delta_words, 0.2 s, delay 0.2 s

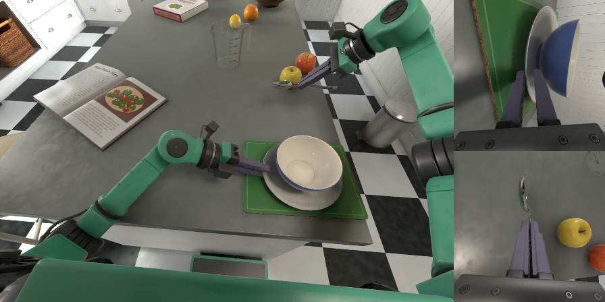R 223 344 477, -50 82 28, 15 -24 96, 2. L 94 422 228, 88 47 0, 47 -88 3, 13. Camera 452, 0 82 57, 100 0 0

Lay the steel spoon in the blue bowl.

R right 1 up 83 near 51 tipnear 4 cw 1 tipright 8 close 1 L left 1
